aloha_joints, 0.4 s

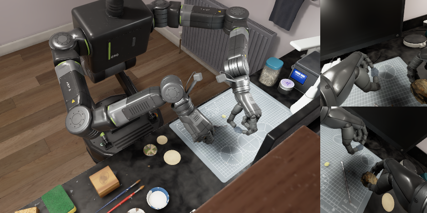R joints 92 17 -61 90 -130 85 -124, 629 13 60, -6 18 -98, 98 17 -3, 29, tips 14 24 124, 25 67 126, 7 68 125, -10 41 57, -21 41 52. L joints 110 43 -93 93 59 -45 75, 702 124 69, 18 -41 -89, -98 -6 -17, 17, tips 17 -21 107, 17 -64 108, 6 -44 68, -10 -41 60, -22 -41 55. Torso joints 100. Camera 972 -411 794, -54 39 -74, 59 81 0
[1.927, 0.743, -1.621, 1.621, 1.033, -0.783, 1.303, 0.18, 0.017, -0.021, 0.107, 0.017, -0.064, 0.108, 0.006, -0.044, 0.068, -0.010, -0.041, 0.060, -0.022, -0.041, 0.055, 1.605, 0.297, -1.062, 1.576, -2.268, 1.479, -2.168, 0.30, 0.014, 0.024, 0.124, 0.025, 0.067, 0.126, 0.007, 0.068, 0.125, -0.010, 0.041, 0.057, -0.021, 0.041, 0.052, 0.100]

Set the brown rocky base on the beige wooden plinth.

[1.895, 0.827, -1.583, 1.832, 0.943, -0.711, 1.334, 0.15, 0.016, -0.023, 0.105, 0.018, -0.060, 0.107, 0.006, -0.044, 0.068, -0.010, -0.041, 0.060, -0.021, -0.041, 0.055, 1.648, 0.215, -1.093, 1.483, -2.379, 1.574, -1.939, 0.15, 0.016, 0.039, 0.121, 0.023, 0.059, 0.124, 0.006, 0.061, 0.123, -0.010, 0.042, 0.056, -0.021, 0.042, 0.051, 0.100]
